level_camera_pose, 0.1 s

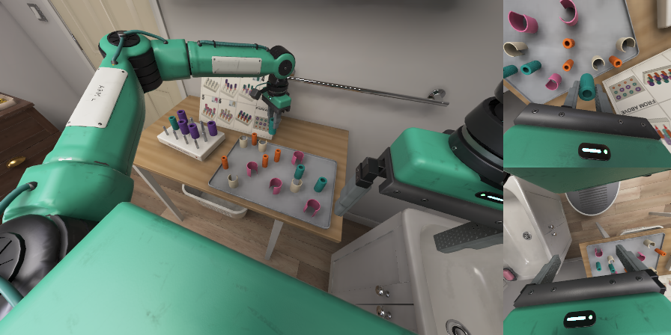R 178 211 81, -1 100 1, -92 -1 38, 110. L 82 393 546, 0 100 0, -46 0 89, 30. Camera 558, 0 77 63, 100 0 0
R545553270499600501408499538110 L521598386500600500454500589030

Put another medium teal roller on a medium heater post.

R544553271499600501408499538110 L506597392500600500454500589026
